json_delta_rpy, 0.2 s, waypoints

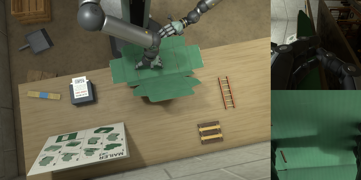R 496 -40 876, 2 1 -100, 1 100 1, 126, tips 0 -77 144, 23 75 146, 0 75 147, -23 74 146. L 331 67 873, 33 -93 -14, 1 15 -99, 0, tips 0 8 144, 23 -2 146, 0 -6 147, -23 1 145. Base. Camera 846 -193 2009, -19 4 -98, 19 98 0

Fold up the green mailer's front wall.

{"right": {"position": {"x": -5.9, "y": -1.9, "z": -12.6}, "rotation": {"roll": -0.4, "pitch": 0.6, "yaw": 0.1}, "thumb": {"thumb_x": 0.0, "thumb_y": 2.2, "thumb_z": 1.1}, "index": {"index_x": 0.0, "index_y": -2.0, "index_z": 1.5}, "middle": {"middle_x": 0.0, "middle_y": -0.4, "middle_z": 0.3}, "ring": {"ring_x": 0.0, "ring_y": -1.2, "ring_z": 0.8}}, "left": {"position": {"x": 18.5, "y": 0.1, "z": 23.2}, "rotation": {"roll": 2.9, "pitch": 1.1, "yaw": -0.3}, "thumb": {"thumb_x": 0.0, "thumb_y": -2.4, "thumb_z": -0.8}, "index": {"index_x": 0.0, "index_y": -0.3, "index_z": 0.1}, "middle": {"middle_x": 0.0, "middle_y": 3.1, "middle_z": -1.0}, "ring": {"ring_x": 0.0, "ring_y": -3.2, "ring_z": 1.1}}, "base": {"forward": 0.0, "left": -0.1, "turn_left": 0.0}}
